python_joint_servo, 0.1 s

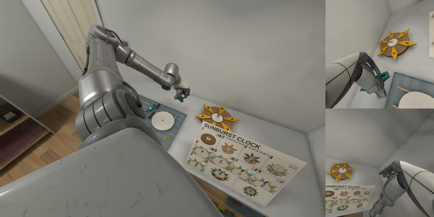R joints 117 48 -65 112 -90 98 -90, 450 2 1464, 0 0 -100, 100 0 0, 104, tips 9 -10 133, 25 112 135, 7 113 135, -11 113 131. L joints 27 93 -63 116 54 -30 39, 505 503 1029, -14 3 -99, -97 21 14, 12, tips 16 -31 122, 18 -70 123, 7 -48 70, -11 -46 62. Torso joints 923. Base. Head 59 50. Camera 95 69 1618, 34 55 -76, 85 -52 0
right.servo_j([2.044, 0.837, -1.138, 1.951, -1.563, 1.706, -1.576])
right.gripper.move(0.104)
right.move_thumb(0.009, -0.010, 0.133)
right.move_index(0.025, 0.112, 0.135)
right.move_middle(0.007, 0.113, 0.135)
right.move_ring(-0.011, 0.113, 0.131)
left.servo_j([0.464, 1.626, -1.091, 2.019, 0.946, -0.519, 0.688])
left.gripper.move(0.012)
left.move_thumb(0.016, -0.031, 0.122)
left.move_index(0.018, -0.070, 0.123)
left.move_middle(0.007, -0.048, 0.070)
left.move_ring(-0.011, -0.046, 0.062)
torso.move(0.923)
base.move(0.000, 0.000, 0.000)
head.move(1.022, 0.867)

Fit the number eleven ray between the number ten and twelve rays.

right.servo_j([2.044, 0.838, -1.137, 1.952, -1.561, 1.706, -1.575])
left.servo_j([0.638, 1.520, -1.128, 1.882, 1.167, -0.565, 0.345])
left.gripper.move(0.000)
left.move_thumb(0.016, -0.035, 0.121)
left.move_index(0.019, -0.066, 0.122)
